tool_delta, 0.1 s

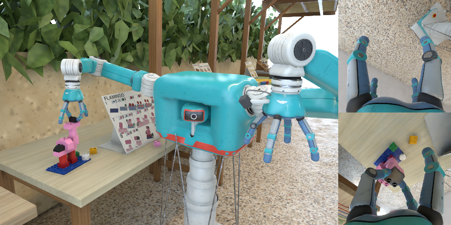R -400 286 1043, -2 100 -3, 92 0 -38, 25, tips 0 -18 122, 76 0 121, 0 20 122, -76 0 122. L 249 209 534, 0 100 0, -78 0 63, 126, tips 0 73 123, 73 0 123, 0 -73 123, -73 0 123. Base. Camera 482, 0 24 97, 100 -1 0

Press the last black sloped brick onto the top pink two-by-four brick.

R500500506500500500485t500524485i500500500m500466477r499500499 L501500500500500500500 B500500500
